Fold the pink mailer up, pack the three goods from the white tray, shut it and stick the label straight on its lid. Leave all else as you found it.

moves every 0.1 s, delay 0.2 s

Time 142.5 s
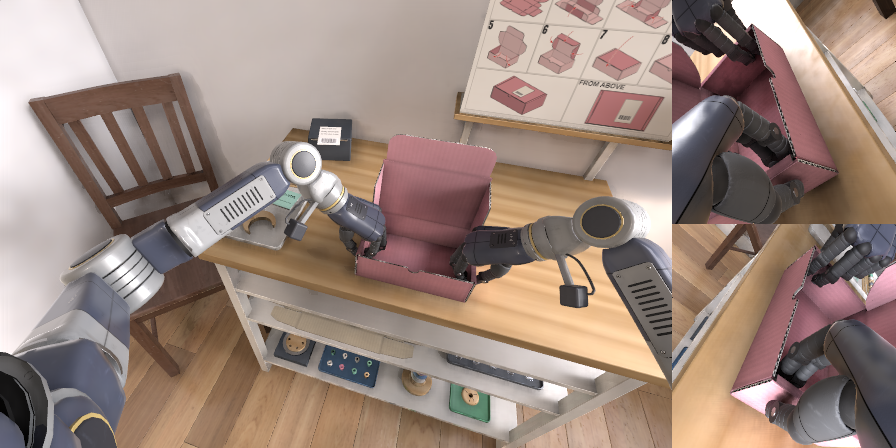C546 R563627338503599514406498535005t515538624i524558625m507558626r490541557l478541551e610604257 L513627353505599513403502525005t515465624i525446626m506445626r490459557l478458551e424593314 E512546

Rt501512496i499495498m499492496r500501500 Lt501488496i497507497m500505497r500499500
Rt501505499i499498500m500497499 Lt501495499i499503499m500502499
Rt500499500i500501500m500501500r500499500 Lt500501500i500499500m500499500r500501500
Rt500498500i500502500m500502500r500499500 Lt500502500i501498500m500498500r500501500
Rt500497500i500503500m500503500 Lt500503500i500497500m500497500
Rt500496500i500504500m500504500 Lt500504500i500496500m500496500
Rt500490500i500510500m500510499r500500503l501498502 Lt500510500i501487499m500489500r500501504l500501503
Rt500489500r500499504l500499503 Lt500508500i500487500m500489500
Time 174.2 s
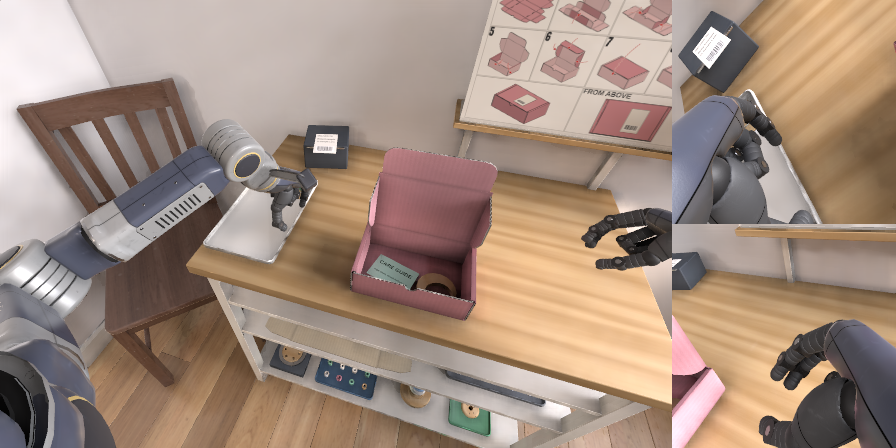C546 R605601333430571510514500599031t515524625i524570625m507570626r490540566l479539560e615604238 L477618372498600495461494408042t515492618i515414619m506456574r490460566l479461559e406586306 E512546

L487505547501496500500e519489517
L487505547501496500500
L487504546501495501500
L488504545501496501500
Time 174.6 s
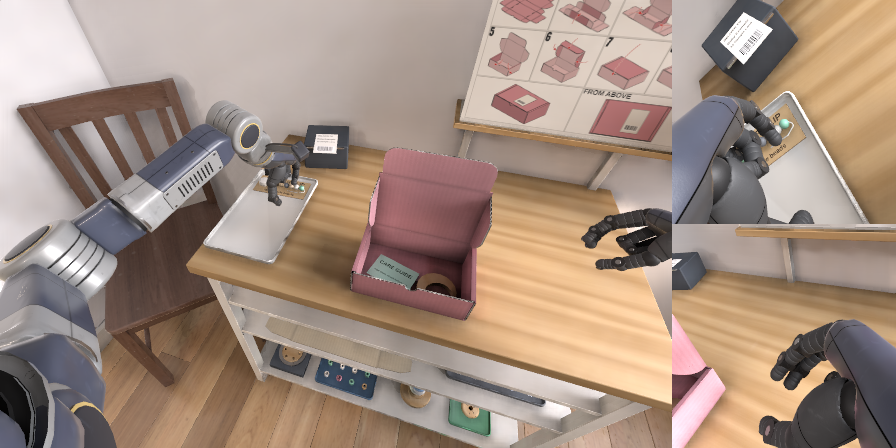C546 R605601333430571510514500599031t515524625i524570625m507570626r490540566l479539560e615604238 L471621394499600494467494406042t515492618i515414619m506456574r490460566l479461559e413583312 E512546

L489503543501496500500
L493502527
hold
hold
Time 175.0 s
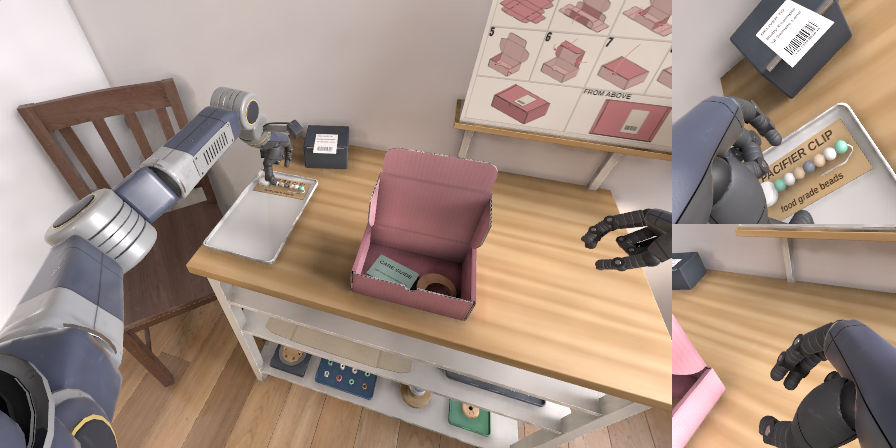C546 R605601333430571510514500599031t515524625i524570625m507570626r490540566l479539560e615604238 L465623414499600494473493404042t515492618i515414619m506456574r490460566l479461559e427577321 E512546

hold
hold
hold
hold
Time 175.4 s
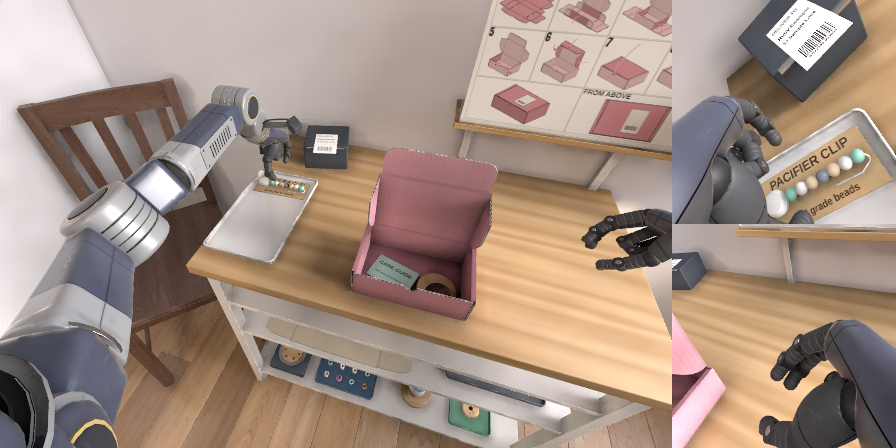C546 R605601332430571510514500599031t515524625i524570625m507570626r490540566l479539560e615604238 L464623416499600494474494404042t515492618i515414619m506456574r490460566l479461559e429577322 E512546

L501500499
hold
hold
hold
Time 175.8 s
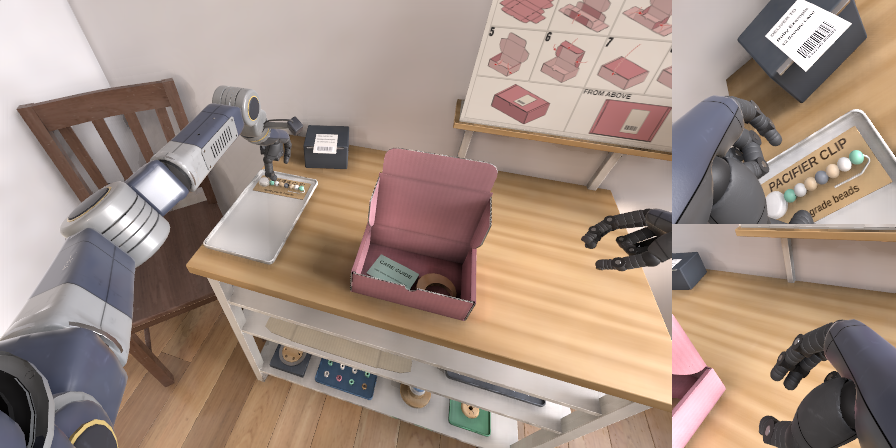C546 R605601333430571510514500599031t515524625i524570625m507570626r490540566l479539560e615604238 L465624416499600495474494404042t515492618i515414619m506456574r490460566l479461559e429577321 E512546

L499506499t500495494i501508489
L499514499t501488488i501512489
L499517499t501489489i501511491
L499516499t501492494i500502498
L499516499t500500498i500502499
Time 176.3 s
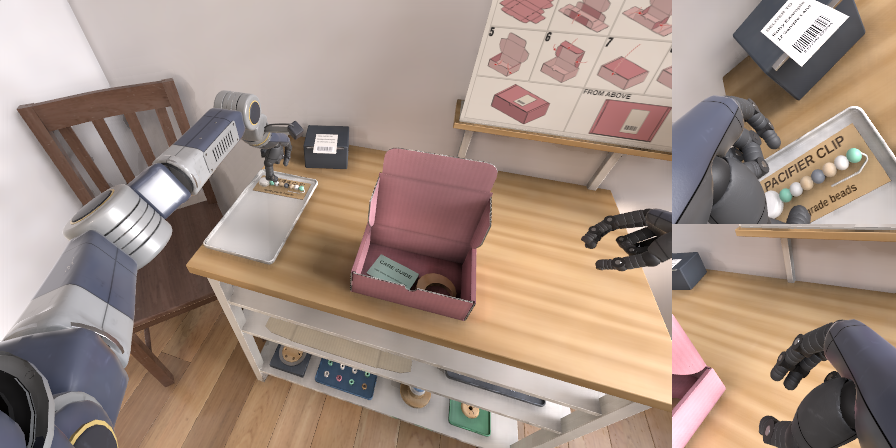C546 R605601333430571510514500599031t515524625i524570625m507570626r490540566l479539560e615604238 L465627417499600495474494404032t515486613i516422610m506456574r490460566l479461559e430578321 E512546

L499516498t500500499i500502499
L499515498t500496499i501507498m500500498r500500499l500499499
L499513499t500499500i500501500m500501500r499500500l500499500
Lt501494499i501506498m500500499r500500499l500499499
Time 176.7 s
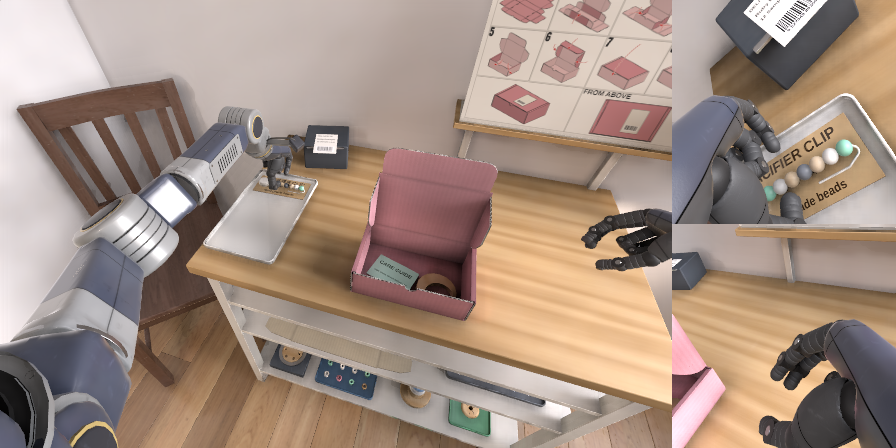C546 R605601333430571510514500599031t515524625i524570625m507570626r490540566l479539560e615604238 L465634416499600494474494404024t516481606i517427607m506456574r490460566l479461559e431582321 E512546

L500501498t501500501i500497501m500500501r500500501l500500501
Lm500500501
hold
hold
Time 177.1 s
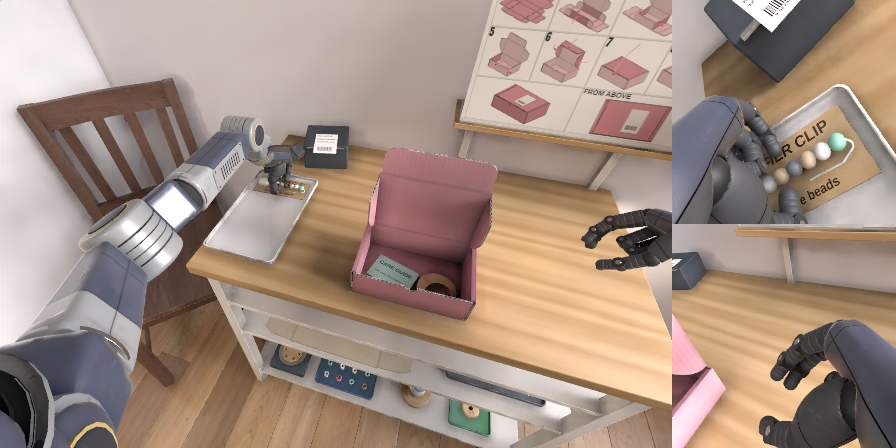C546 R605601332430571510514500599031t515524625i524570625m507570626r490540566l479539560e615604238 L465638416499600495474494404017t517476606i517432606m506456573r490460565l479460559e432583320 E512546

hold
hold
L499499499i499499501
hold
Li499499500
hold
hold
Lt500495500i500505500
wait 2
Li500505500
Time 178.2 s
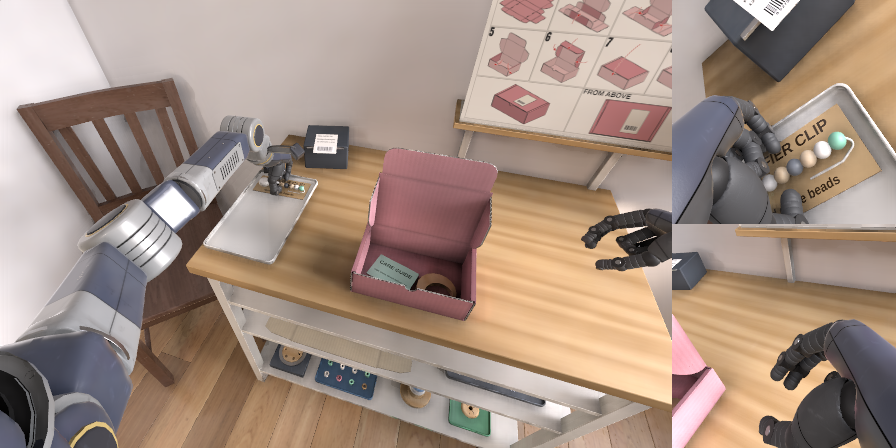C546 R605601333430571510514500599031t515524625i524570625m507570626r490540566l479539560e615604238 L464638416499600495474494404020t517477607i517428608m506457574r490460566l479461560e432583320 E512546

Li500505500
Lt501499500i501505500
Lt501497500i501505500
Lt500496500i500505500
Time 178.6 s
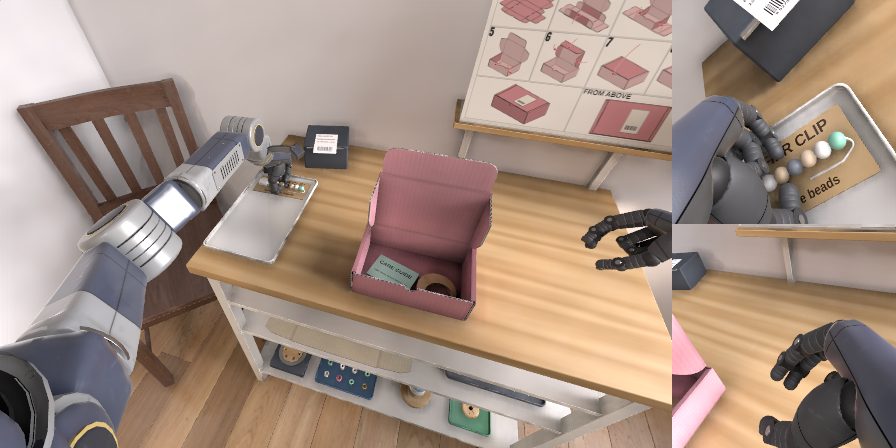C546 R605601333430571510514500599031t515524625i524570625m507570626r490540566l479539560e615604238 L464638416499600495474494404012t517473607i517435608m506457574r490460566l479461560e432583320 E512546

Lt500496500i501505500
Lt500497500i501505500
Lt500497500i501505500
Lt500497500i500503500
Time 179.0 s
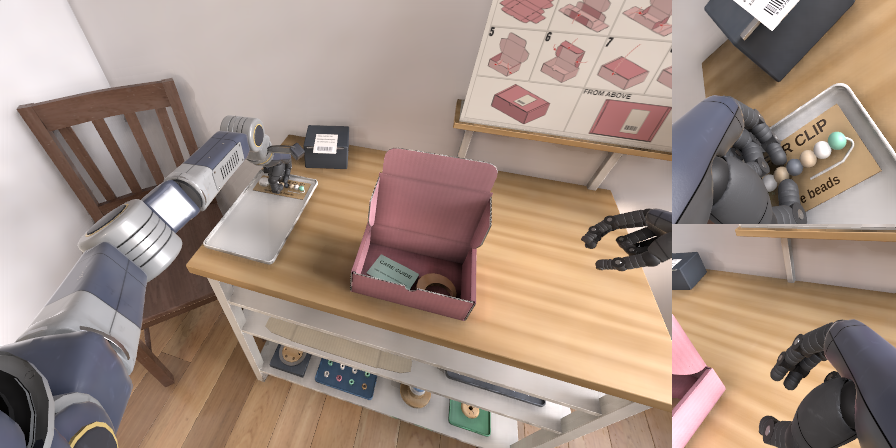C546 R605601333430571510514500599031t515524625i524570625m507570626r490540566l479539560e615604238 L464638416499600495474494404005t518469607i518441608m506457574r490460566l479461560e432583320 E512546

Lt500499498i500502498
Lt500498497i500503497m500500497r500500497l500500497
L499500499l501500497
Lt501496498i501505498m500500497r500500497
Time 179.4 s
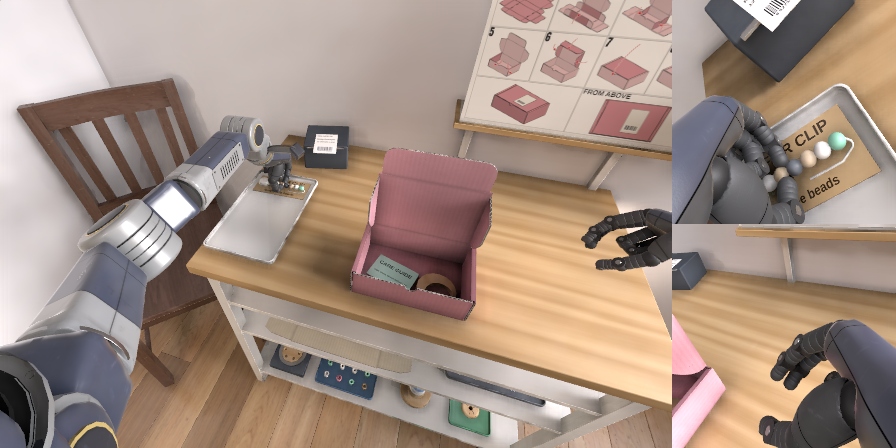C546 R605601333430571510514500599031t515524625i524570625m507570626r490540566l479539560e615604238 L464638416499600495474494404003t517468607i519444608m506457574r490460566l479461559e432583320 E512546

Lt500497499m500500497r500500497l501499498
Lm500500497l500500498
Lt500497499m500500497r500500497l500500498
L500497499m500500497r500500497l500500498
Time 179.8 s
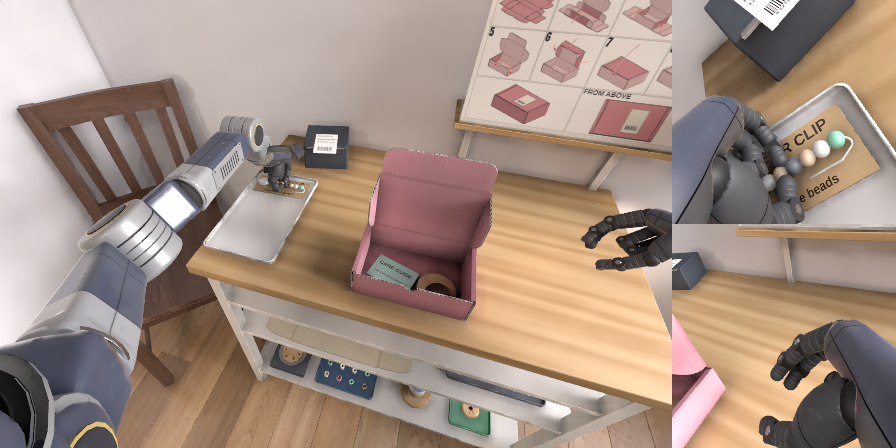C546 R605601333430571510514500599031t515524625i524570625m507570626r490540566l479539560e615604238 L464638417499600495474494404001t518466606i519444608m506456570r490460562l479460556e432583320 E512546

L500494499i501506497m500500497l500499498e499495500
L500488499m500500497r500499498l500499498e498493501
L499483499m500500497r499499498l500499498e498492501
L502475494m500499498e493492499
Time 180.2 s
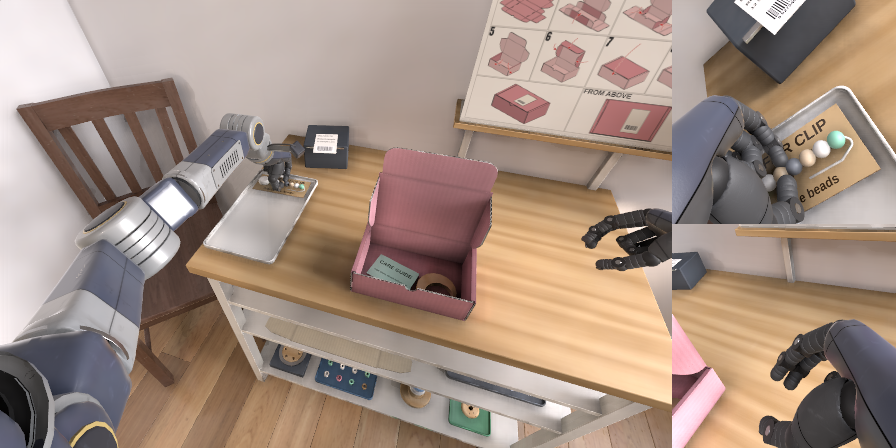C546 R605601332430571510514500599031t515524625i524570625m507570626r490540566l479539560e615604238 L464636416499600495474494404001t518466606i519444608m506456566r490460559l479460553e431582320 E512546

L508467485500501500500t500496498m500499498r500499498l500499499e486491498
L513468473500502500500i501507496m500499499l500499499
L513479459500503500500t500495498r500499499
L512489451500503500500r499499499
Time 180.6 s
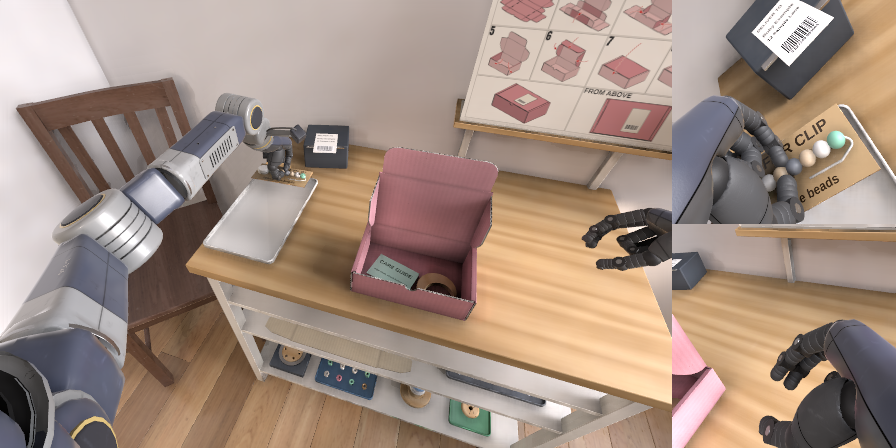C546 R605601332430571510514500599031t515524625i524570625m507570626r490540566l479539560e615604238 L467624412498600495473495404002t518466606i519444608m506455563r490458557l478459551e427578320 E512546

L512493449499504500500e475509483
L512494449499504500500e479506485
L512493450499504499500e482508485
L512493449499504499500e485506487
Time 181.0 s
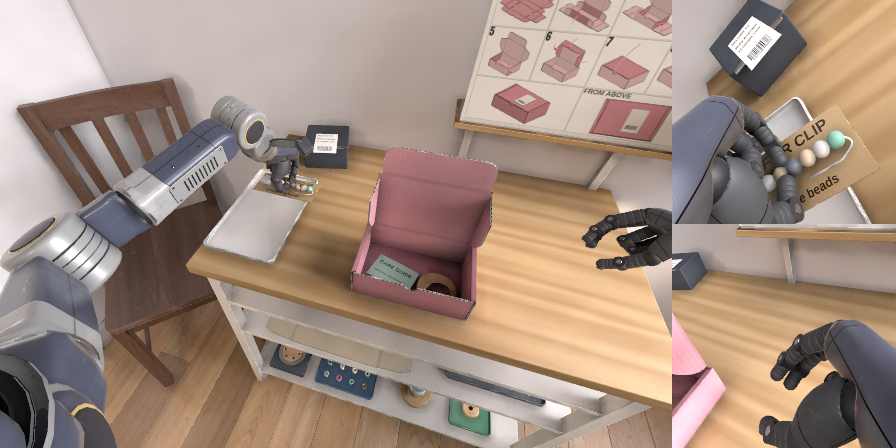C546 R605601333430571510513500599031t515524625i524570625m507570626r490540566l479539560e615604238 L473619391498600496468495405002t518466606i518444608m506455563r490457556l478458551e414582313 E512546

L512493449499504500500
L512493449499504500500
L513493450499504500500
L517494452499504500500e498502497
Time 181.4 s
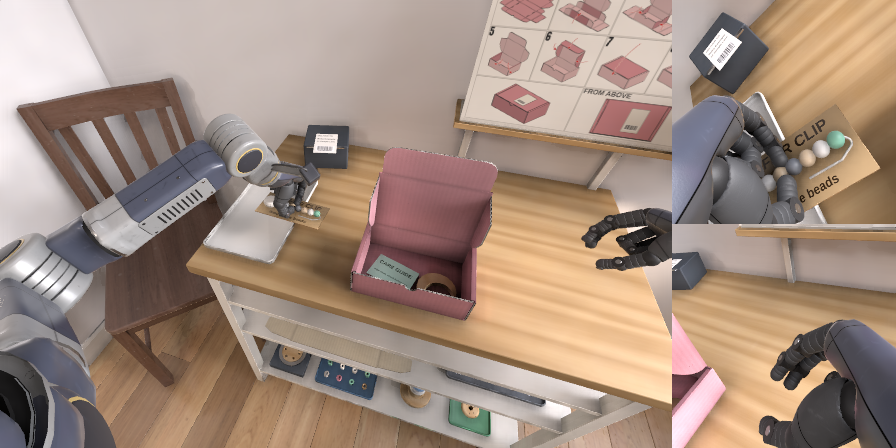C546 R605601333430571510514500599031t515524625i524570625m507570626r490540566l479539560e615604238 L479616369498600496462496407002t518466606i518444608m506455563r489457556l478458551e406585306 E512546

L524495456499503500500e505498505
L533496465499502500500e517496516
L543498476e530496525
L548499483i502508495e539495528
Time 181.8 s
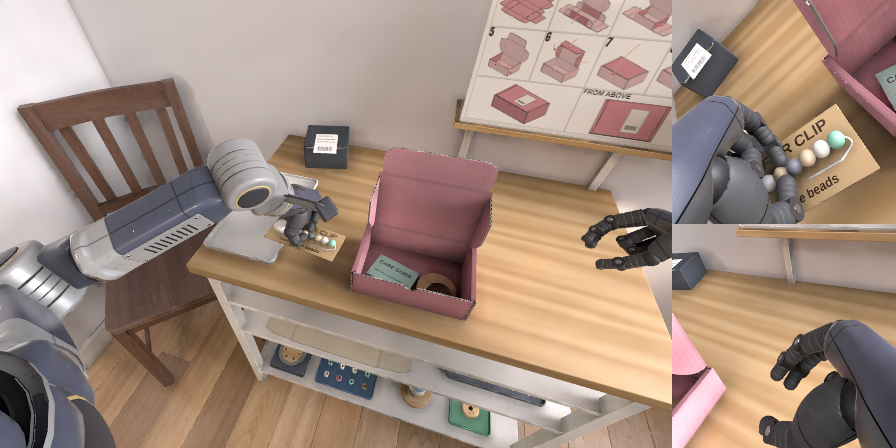C546 R605601333430571510514500599031t515524625i524570625m507570626r490540566l479539560e616604238 L488613350498600496458496409002t518466606i518444608m506455563r489457556l478458551e405586305 E512546

L549500485499500500500e543495526
L549500484e546494523
L549499484e548494520
L548499487e550495515
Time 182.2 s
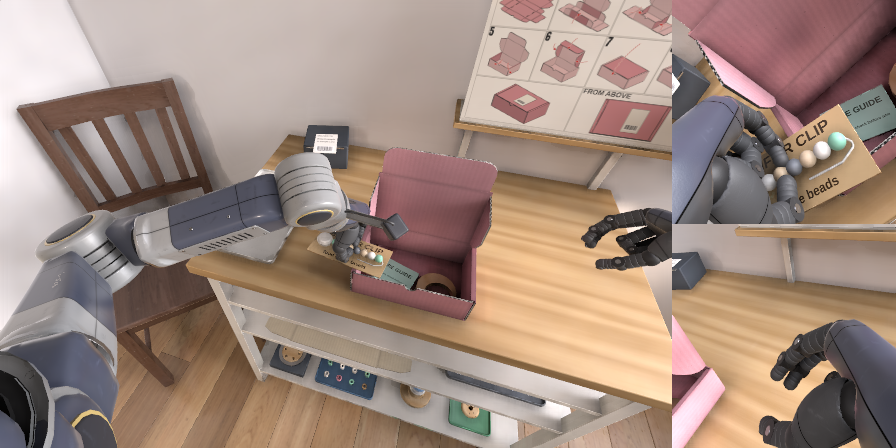C546 R605601333430571510514500599031t515524625i524570625m507570626r490540566l479539560e615604238 L509613342498600495458494410002t518466606i519444608m506455563r489457556l478458551e421584316 E512546

L548501490e548494511
L542506502
L530513523
L516513528
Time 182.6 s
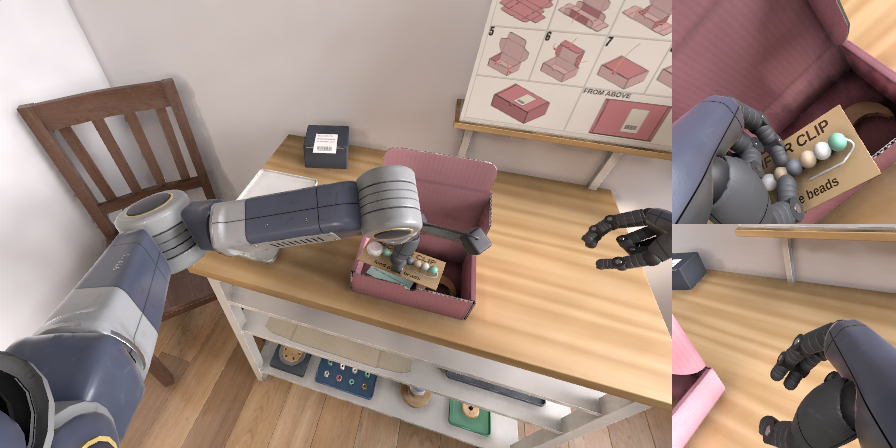C546 R605601333430571510514500599031t515524625i524570625m507570626r490540566l479539560e615604238 L531614337497600495457494410002t518466606i519444608m506455563r489457556l478458551e442581323 E512546

L504507515
L499501503
hold
hold
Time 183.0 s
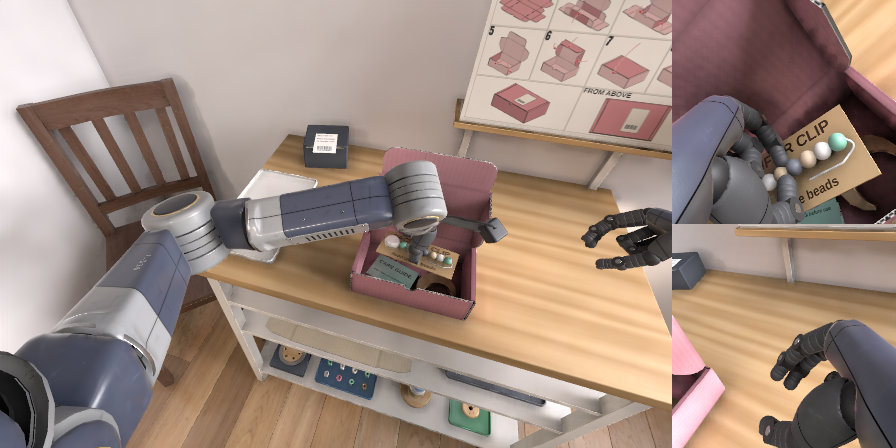C546 R605601333430571510514500599031t515524625i524570625m507570626r490540566l479539560e615604238 L538618345497600495457494410002t518466606i519444608m506455563r489457556l478458551e450581324 E512546

L499499500
L499501500
L499513500
L499525499e497510497
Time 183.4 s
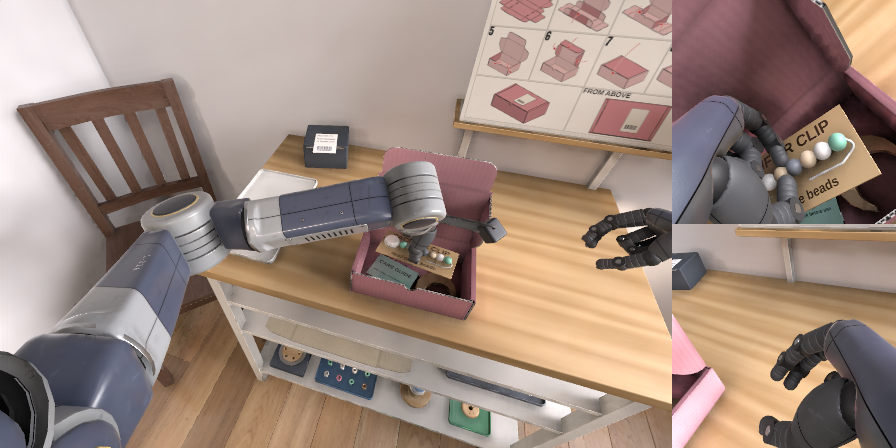C546 R605601333430571510514500599031t515524625i524570625m507570626r490540566l479539560e615604238 L538618346498600495457495410002t518466606i519444608m506455563r489457556l478458551e450582324 E512546

L498530499
L498529499
L499523499
L499515499
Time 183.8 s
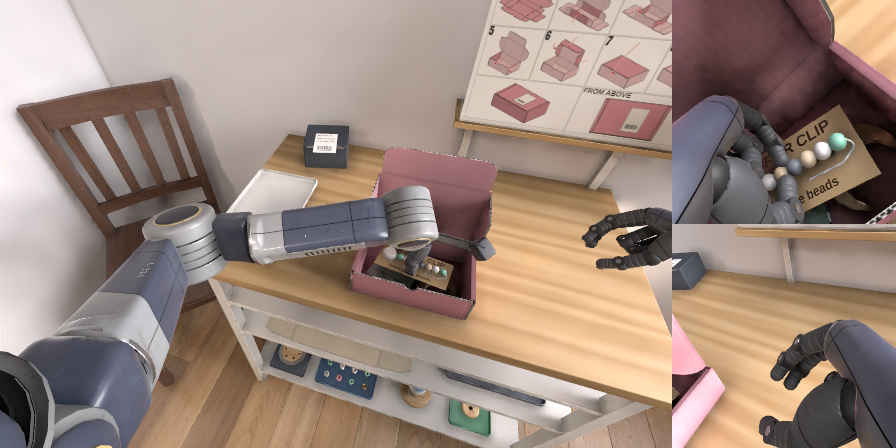C546 R605601333430571510514500599031t515524625i524570625m507570626r490540566l479539560e615604238 L538629346498600495457494410002t518466606i519444608m506455563r489457556l478458551e449585322 E512546

L499507499
hold
hold
hold
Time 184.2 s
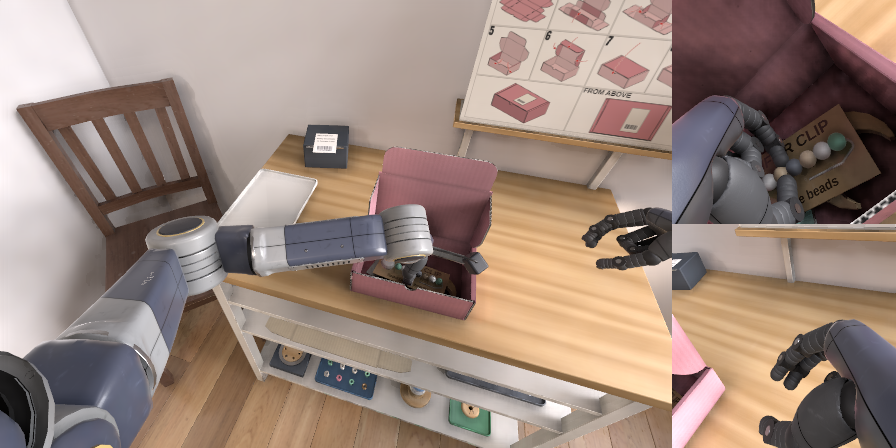C546 R605600333430571510514500599031t515524625i524570625m507570626r490540566l479539560e615604238 L538635346498600495457494410002t518466606i519444608m506455563r489457556l478458551e448590321 E512546

hold
L499499500
hold
L498499500
hold
L499499499
hold
